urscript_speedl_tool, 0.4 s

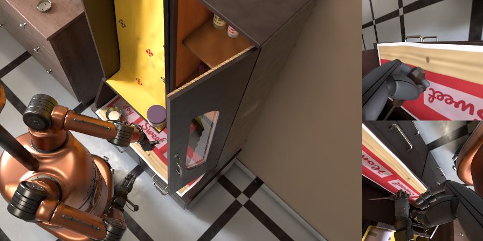R -178 1913 504, 51 -12 85, -27 92 29, 13, tips 12 27 104, 18 52 105, 3 52 105, -11 53 103. L -122 2017 723, 22 80 56, -35 -47 81, 0, tips 9 -47 99, 16 -44 100, 2 -51 104, -11 -48 103. Camera 2425, 2 92 39, 100 -3 0

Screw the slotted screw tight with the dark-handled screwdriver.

speedl(in_tool([0.000, 0.000, 0.000, 0.00, 0.00, 0.00]), a=5) # right
rq_move(215) # right
set_thumb([0.000, 0.000, 0.000]) # right
set_index([0.000, 0.000, 0.000]) # right
set_middle([0.000, 0.000, 0.000]) # right
set_ring([0.000, 0.000, 0.000]) # right
speedl(in_tool([-0.013, 0.021, -0.005, -0.32, -0.40, 0.50]), a=5) # left
rq_move(255) # left
set_thumb([0.000, 0.000, 0.000]) # left
set_index([0.000, 0.000, 0.000]) # left
set_middle([0.000, 0.000, 0.000]) # left
set_ring([0.000, 0.000, 0.000]) # left
